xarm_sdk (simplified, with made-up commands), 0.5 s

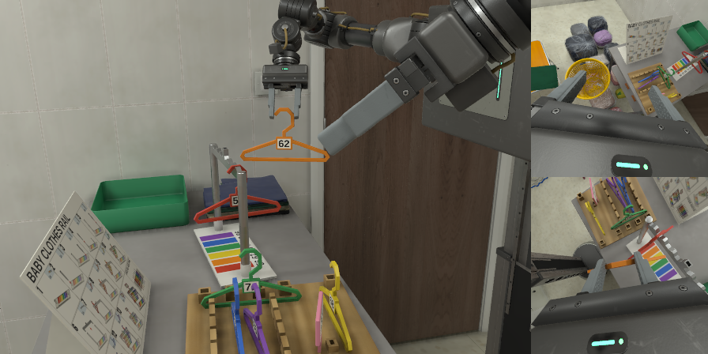R 429 -308 1249, 20 48 -86, 93 -38 1, 50. L 591 450 1379, 59 -50 -64, -64 -77 0, 110. Base. Camera 784 865 1472, -24 -92 -30, -97 26 -3
right.set_servo_cartesian([428.8, -308.0, 1248.6, 179.3, -31.2, 68.2])
right.set_gripper_position(383)
left.set_servo_cartesian([590.5, 450.4, 1379.4, 179.7, -50.1, -39.8])
left.set_gripper_position(850)
base.move(0.0, 0.0, 0.0)

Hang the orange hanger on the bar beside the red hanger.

right.set_servo_cartesian([468.4, -341.6, 1170.7, 179.9, -31.8, 86.4])
right.set_gripper_position(371)
left.set_servo_cartesian([591.5, 450.6, 1378.9, 179.7, -50.0, -39.8])
